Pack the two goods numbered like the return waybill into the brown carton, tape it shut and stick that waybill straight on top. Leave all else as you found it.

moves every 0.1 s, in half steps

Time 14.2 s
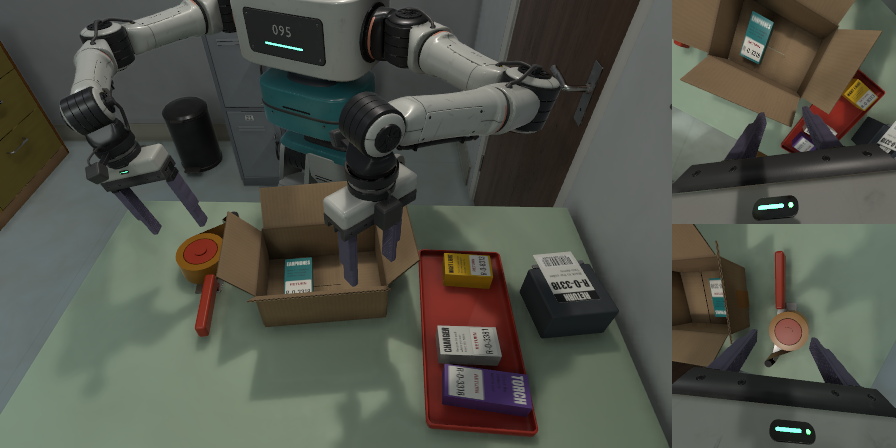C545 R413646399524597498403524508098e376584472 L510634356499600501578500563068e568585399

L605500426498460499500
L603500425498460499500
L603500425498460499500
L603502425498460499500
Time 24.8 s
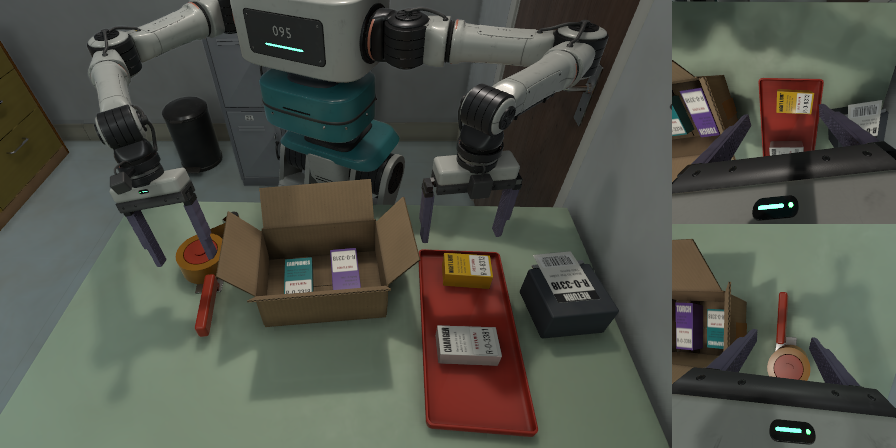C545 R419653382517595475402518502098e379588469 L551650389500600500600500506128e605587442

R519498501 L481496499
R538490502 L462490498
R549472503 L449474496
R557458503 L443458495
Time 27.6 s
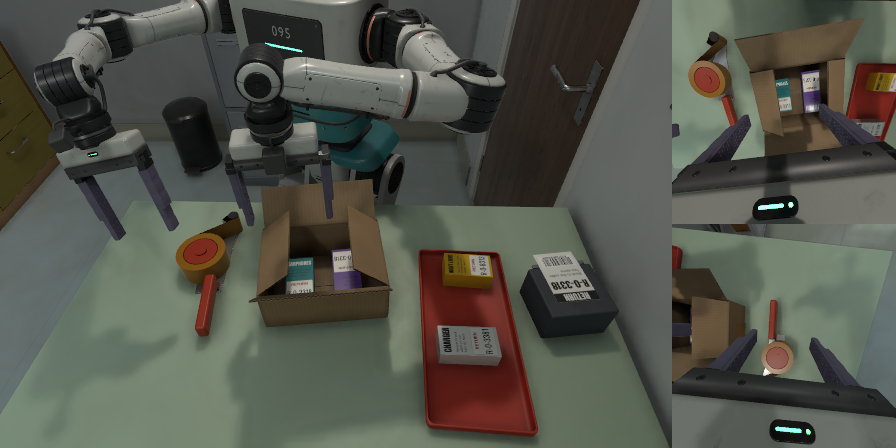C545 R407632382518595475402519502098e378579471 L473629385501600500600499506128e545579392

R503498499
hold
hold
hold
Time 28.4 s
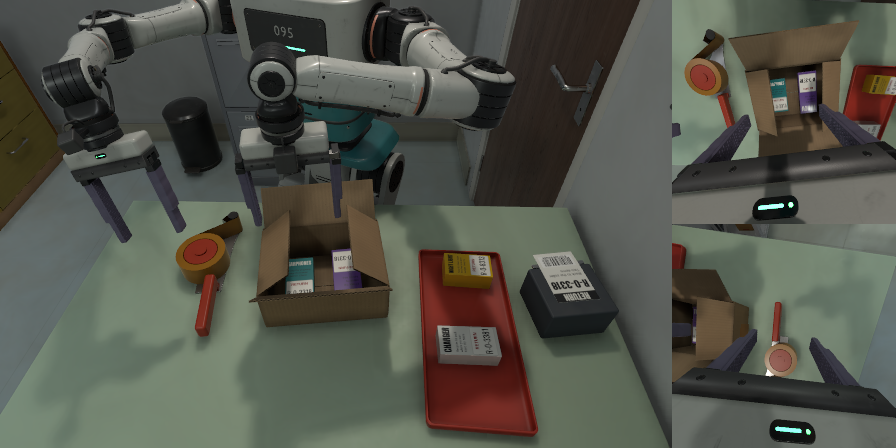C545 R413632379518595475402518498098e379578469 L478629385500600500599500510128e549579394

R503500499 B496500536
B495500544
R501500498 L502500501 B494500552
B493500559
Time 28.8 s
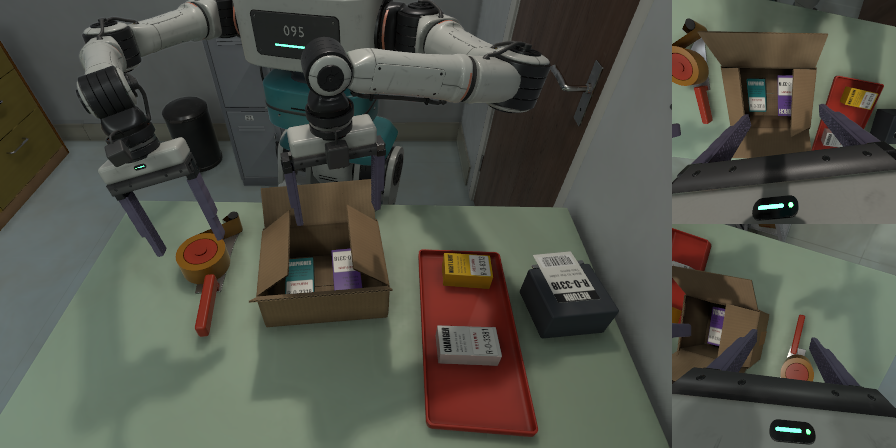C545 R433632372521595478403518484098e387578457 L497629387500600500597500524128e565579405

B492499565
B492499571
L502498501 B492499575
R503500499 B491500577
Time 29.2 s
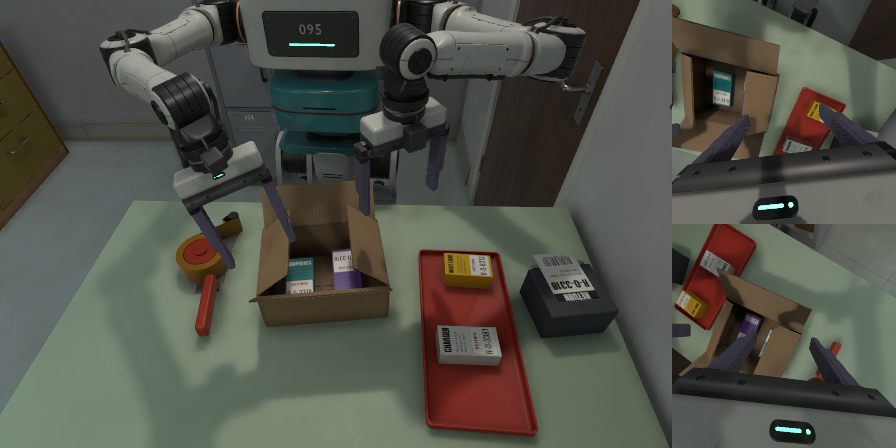C545 R466632367526595484409518463098e402578440 L525629396500600500589500545128e587579427

B491500579
B491499580
B491499580
B491499579
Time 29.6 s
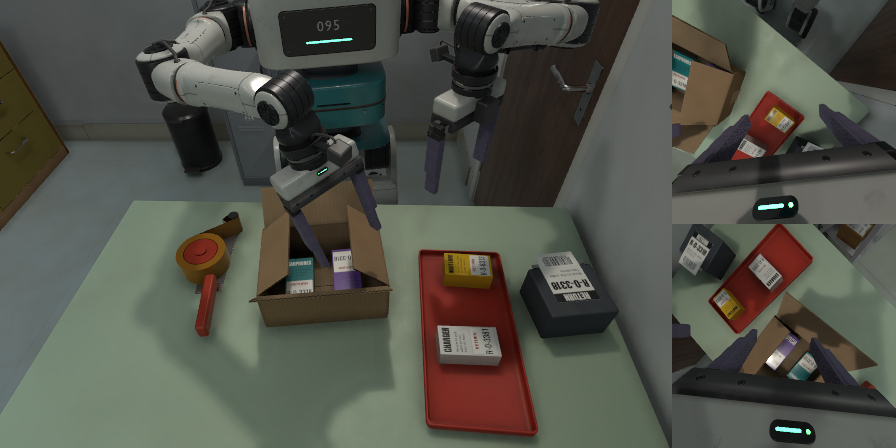C545 R503632370529595490420518442098e423578425 L554629412500600500576500565128e605579458

B491499577
B492500573
B493500568
R498500499 B493500562
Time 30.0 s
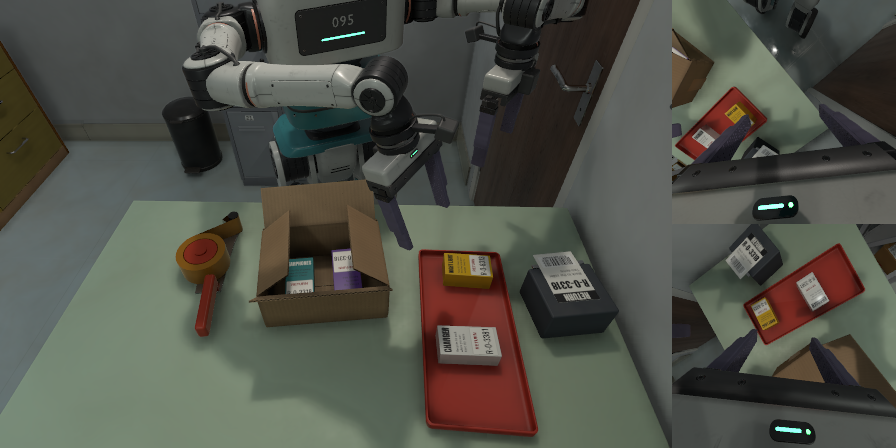C545 R535632381530595497435518426098e445578416 L575629433500600500560500580128e615579489

B493499556
L498500499 B494499549
B496500541
R498500499 B497500532
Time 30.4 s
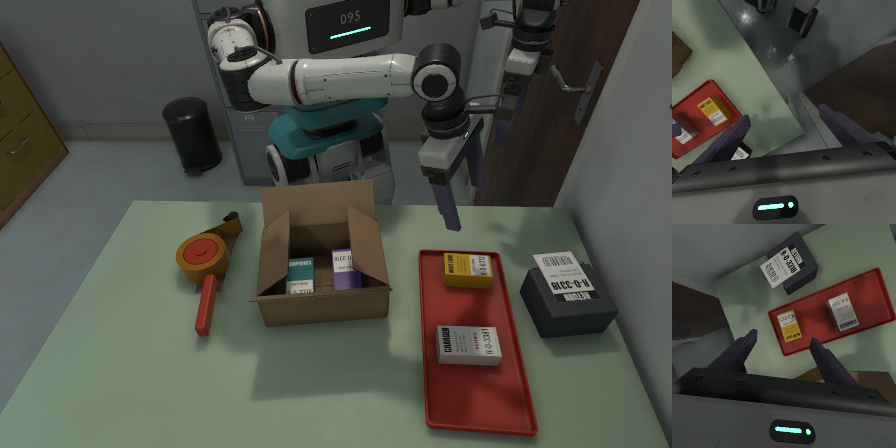C545 R553632391530595501446518418098e461578413 L586629448500600500548500588128e618579511

B497500523
L498500499 B498500514
R497500498 L497500498
hold
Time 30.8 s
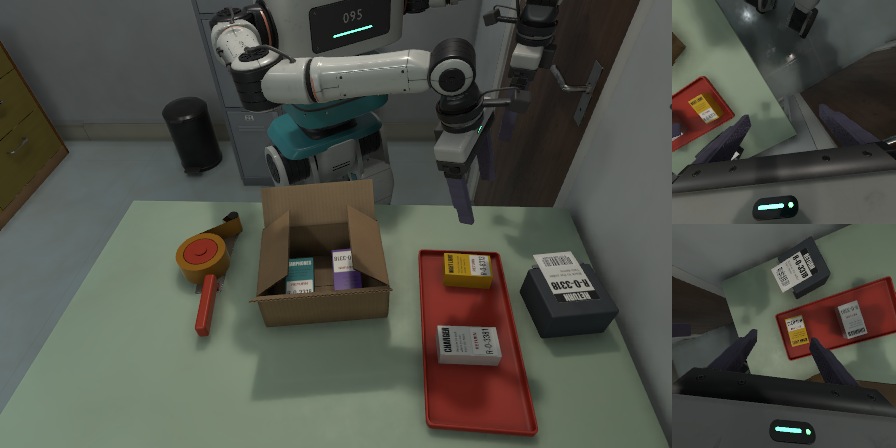C545 R557631394530595502449518416098e466578413 L588629452500600500545500590128e618579518

hold
hold
hold
hold
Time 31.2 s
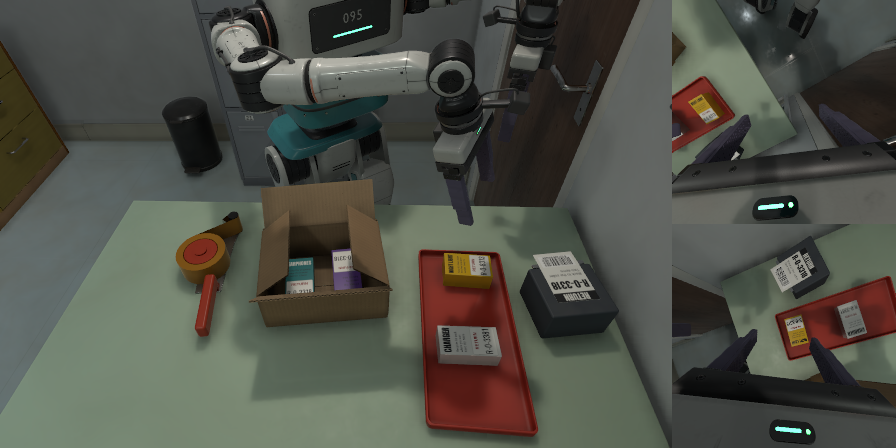C545 R557632394531595502449518416098e465578413 L588629451500600500545500589128e618579518

R494500498500502500530 L491500499499496502460
R465502490499514502500 L445502491496478512460
R433502480498526506500 L396504481494460523460
R417502476498530506500 L372504477492452529500
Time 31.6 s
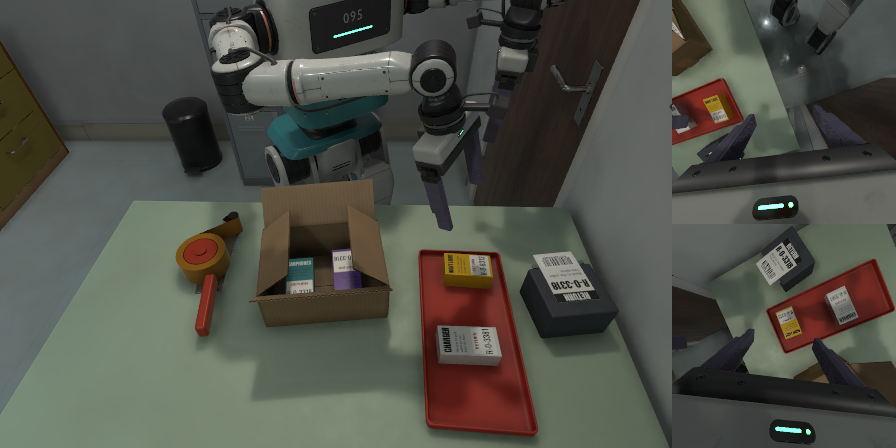C545 R548632391528596497438516423120e458578411 L573630449490599496525507597096e617580515

R417502476498530506500 L371504476493450531460
R420504479500530507500 L373502475493450531460
R420504479500532507500 L373502475493450531463e488506475
R416504478498532506500 L372502474491450530500
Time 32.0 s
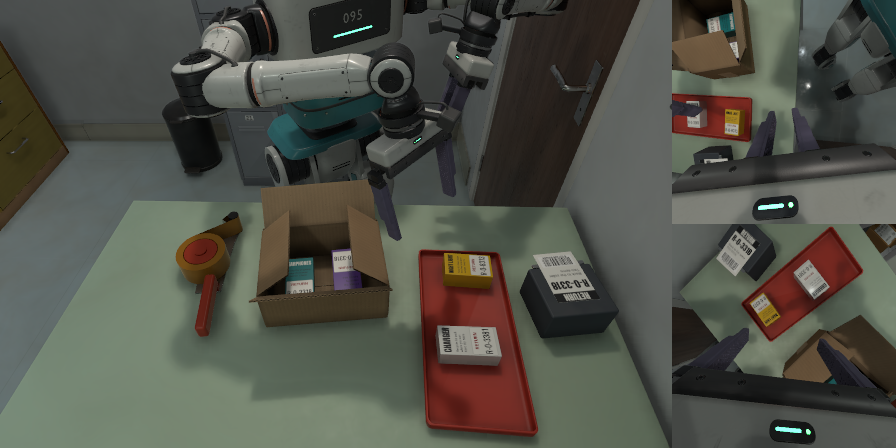C545 R530633386522597490421512440128e443577409 L545630444472594483485513598030e615583509

R416502478498530506500 L375502474491448530500
R417502479500530507500 L375502474493448531500
R419504480500530507500 L376500472491450530500
R418504477497530508500 L378500472490450532500
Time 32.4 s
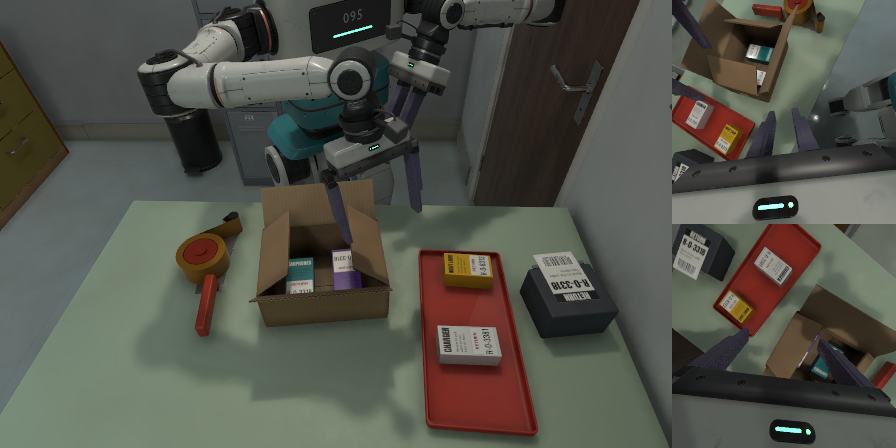C545 R511633382515598484409508460128e430576409 L517631438462585465447511584030e609585500

R417502476497532508500 L378502472490450532500
R417502479500532507500 L382510474492452529500
R417502479500530507500e449494513 L388524476493458524500
R416502478498530506500 L413558481494472515500
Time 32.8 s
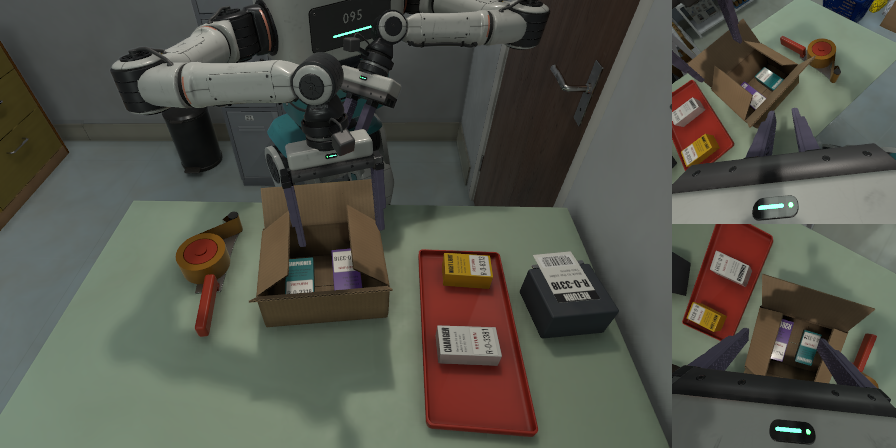C545 R493634377506598480402503483128e419576412 L492635433460576448421501562030e595590484

R422510482498528506500 L440584488497488508500
R454548490499518504500 L470560494
R485586497 L492522497
R498584499
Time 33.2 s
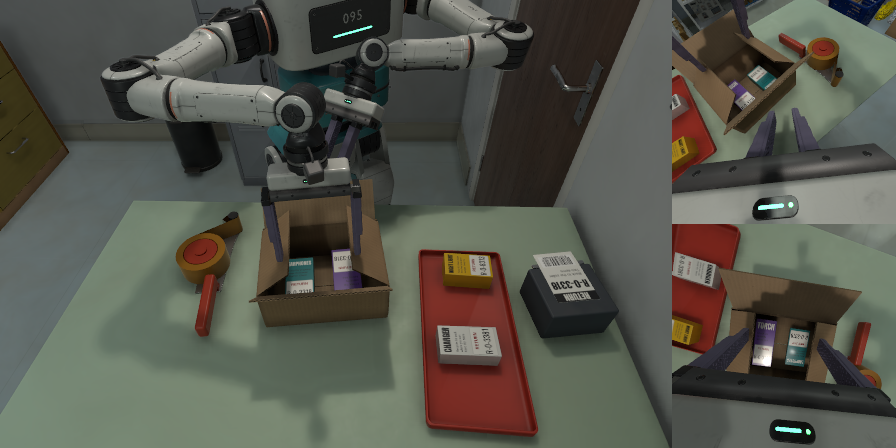C545 R484646375502598479400500494128e412580413 L487645432460575446419500559030e588599480

R500564500
R500558500
R500556500 L501498491
R502536501 L504480452
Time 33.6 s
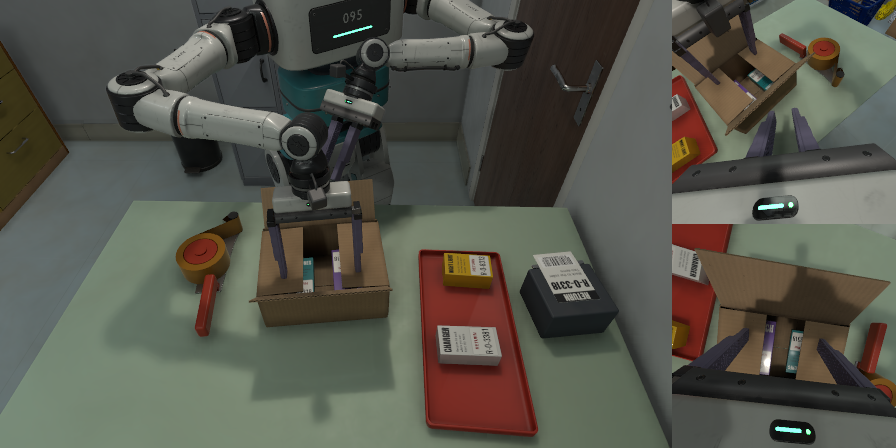C545 R484657375502598479400500494128e412585413 L487644431460575447420500559030e588599480

L506462414e491468489
L506460411e489466488
Re504496498 L505468426e488476489
L506484436
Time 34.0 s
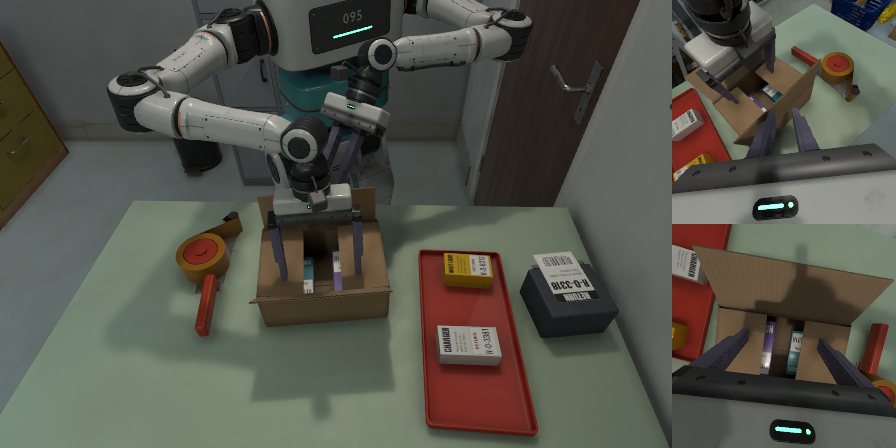C545 R484657374502598479400500494128e412585413 L488637413460575447420499560030e585593477

R499506504 L505500440
L504516445
L503526446
L504540452
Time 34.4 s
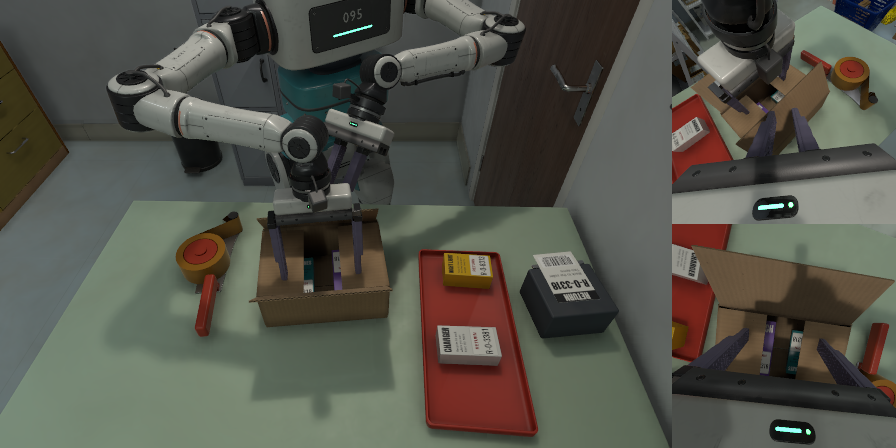C545 R484657375502598479400500494128e412584413 L489641401460575447420500560030e581594475

L504552459496500502500
L504560473487498508500
L501564491480498515500
L501568503486500513500
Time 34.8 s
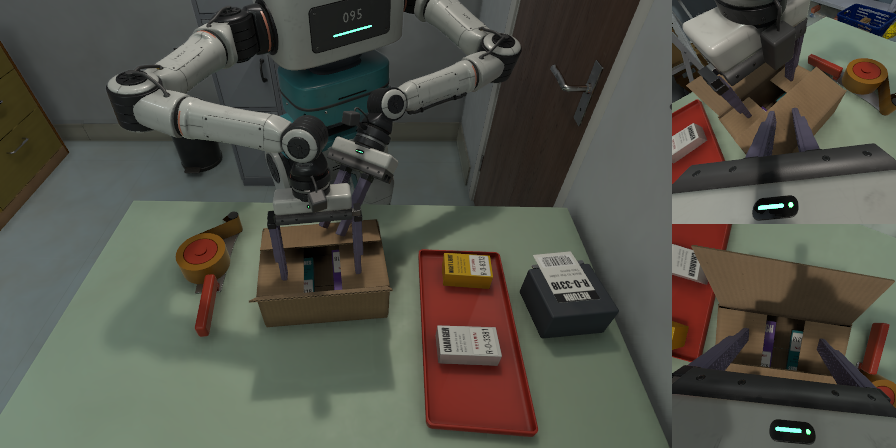C545 R484657375502598479400500494128e412584413 L489652396455564438419501559030e582604478

L500568507
L498548506
R500506500 L505540506
hold
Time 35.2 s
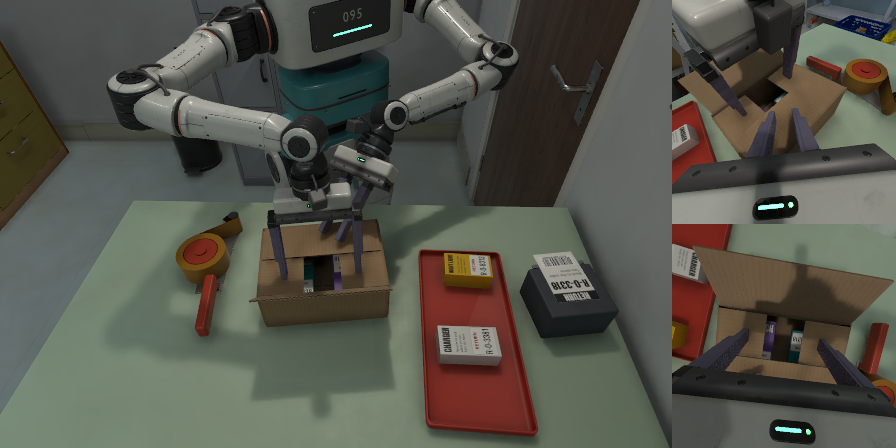C545 R484657375502598478400500494128e412584413 L489654396453561436420500560030e583610480

hold
R500452500
R502400497501500498460
R511382474500498486460
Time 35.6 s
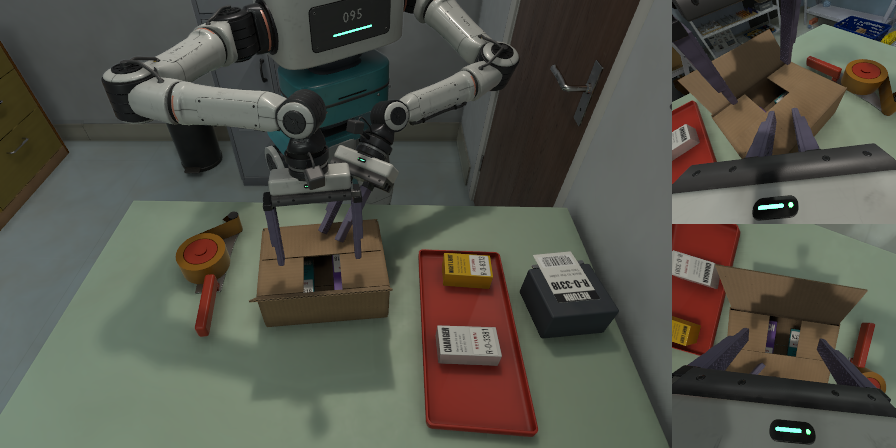C545 R485643375504598479400502493128e412581413 L489654396452561436420500560030e583611480

R519400445501498474460
R532434415507496466500
R544466394509494462460
R536492381504496469460
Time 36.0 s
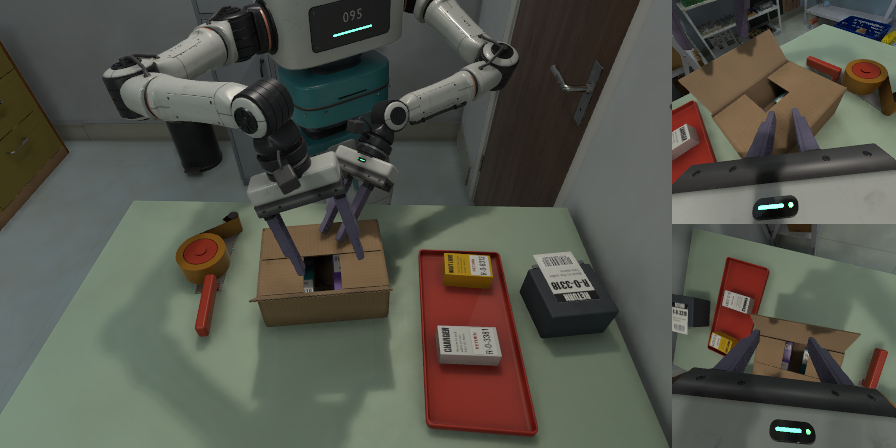C545 R492630356528595484404527491080e414579413 L489654396452561436420500560030e583611480

R519512382496500481460
R507546405494500488460
R504572437495500494472
R501580474e502528501
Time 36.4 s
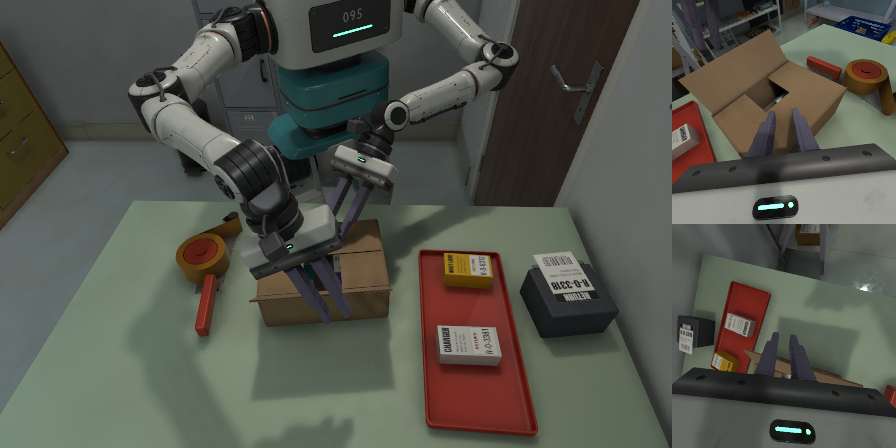C545 R493640339536591482407535490020e423585410 L489654396452561436420500560030e583611480

R501568503e482520505
R498536528
R495504543
R495476553
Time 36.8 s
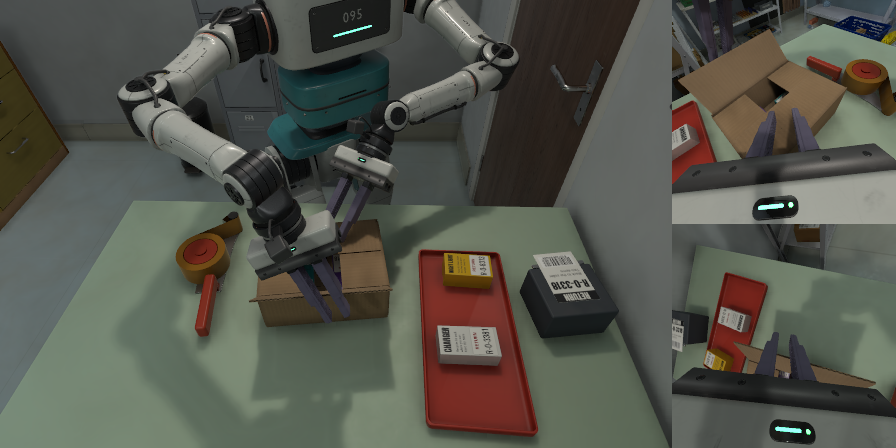C545 R493645346536591481407535490020e417587411 L489654396452561436420500560030e583611480

R496460558502500504500
R497462564504500505500
R496472565504500505500
R496490565505500503500
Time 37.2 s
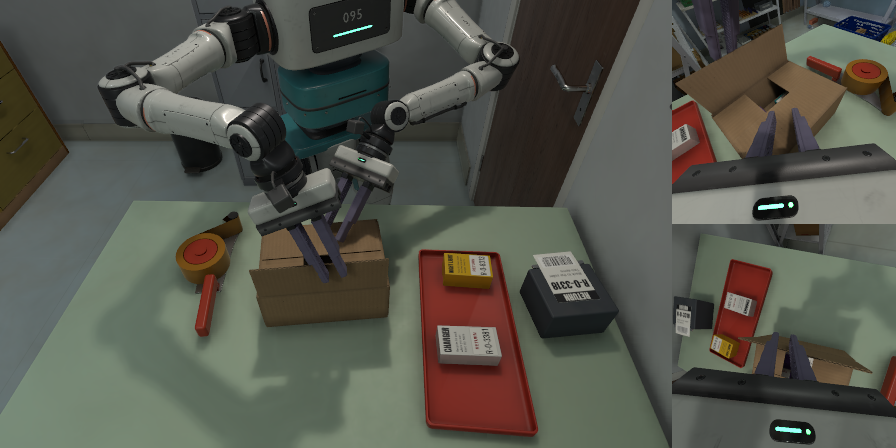C545 R492638360533593481406532491020e409584414 L489654396452561436420500560030e583611480

R494508561505500503500
R488522555504500505500 L505540506
R482532551504500505500
R478544546505498503500
